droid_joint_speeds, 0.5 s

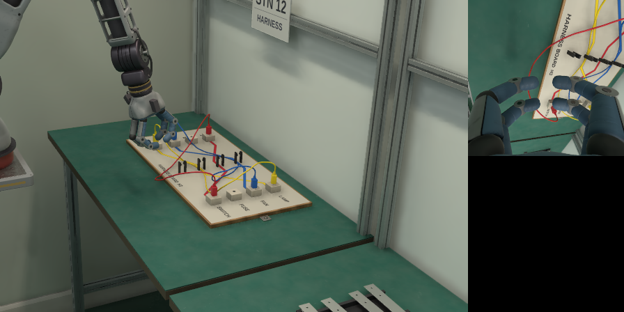R joints 0 26 135 -50 7 35, 699 -23 131, 25 -9 -96, 94 26 22, 18, tips 18 -17 131, 18 17 130, -18 17 130, -18 -17 131. Torso joints 473. Base. Camera 54 -1577 817, 45 80 -39, 88 -48 4

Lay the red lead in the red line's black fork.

[-0.19, 0.16, -0.20, 0.44, 0.30, 0.45, 0.86, 0.000, 0.000, 0.000, 0.000, 0.000, 0.000, 0.000, 0.000, 0.000, 0.000, 0.000, 0.000, 0.000, 0.000, 0.000, 0.000]
